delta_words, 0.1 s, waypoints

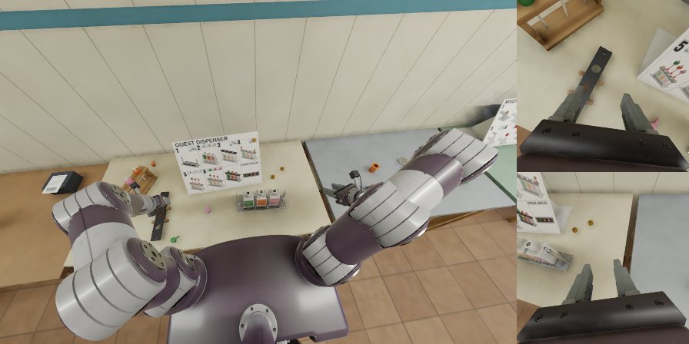R 322 678 375, -34 69 64, 89 0 46, 38. L -454 734 325, -19 90 41, 90 -1 43, 67. Base. Camera 1705, 0 82 57, 100 0 0

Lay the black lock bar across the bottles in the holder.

R left 1 down 1 away 2 tipaway 0 L left 17 down 21 near 10 tipaway 5 cw 8 tipleft 2 B500499500
